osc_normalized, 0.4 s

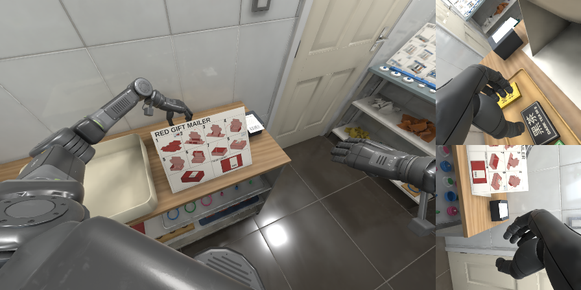R 459 -209 1037, 61 1 -79, 11 99 9, 35, tips 15 22 125, 21 72 125, 4 72 125, -12 72 122, -28 74 109. L 529 395 916, 7 -5 -100, -61 79 -8, 52, tips 15 -7 125, 21 -74 126, 4 -74 125, -12 -72 122, -28 -75 110. Base. Head 22 50. Camera 64 29 1449, 59 24 -77, 38 -93 0

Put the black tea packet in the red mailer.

[0.003, 0.002, -0.001, 0.000, 0.000, 0.000, 0.29, 0.000, 0.000, 0.000, 0.000, 0.000, 0.000, 0.000, 0.000, 0.000, 0.000, 0.000, 0.000, 0.000, 0.000, 0.000, 0.004, 0.001, -0.003, 0.000, 0.000, 0.000, 0.26, 0.000, -0.059, -0.001, 0.000, 0.049, -0.002, 0.000, 0.037, -0.002, 0.000, 0.040, 0.000, -0.001, 0.040, 0.000, 0.000, 0.000, 0.000, 0.000, 0.000]
